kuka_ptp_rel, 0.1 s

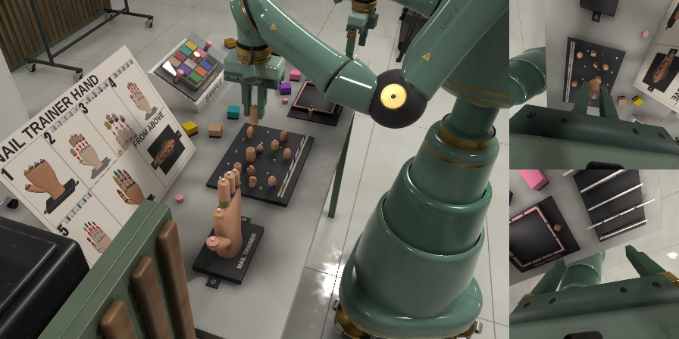R joints 6 -1 -9 100 48 -132 57, 366 -189 107, 0 0 -100, 0 -100 0, 110. L joints 17 33 -8 99 90 -139 -15, 408 366 193, 0 -1 -100, 99 17 0, 18. Torso joints 498. Base. Camera 46 1017 693, 36 -65 -67, -87 -49 1

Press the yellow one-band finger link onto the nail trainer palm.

R: PTP_REL {A1 -0.01, A2 -0.04, A3 -0.01, A4 0.05, A5 -0.01, A6 -0.07, A7 0.05}
L: PTP_REL {A1 -0.95, A2 4.20, A3 0.93, A4 0.28, A5 2.82, A6 1.65, A7 -1.51}
L: GRIP(0.0)
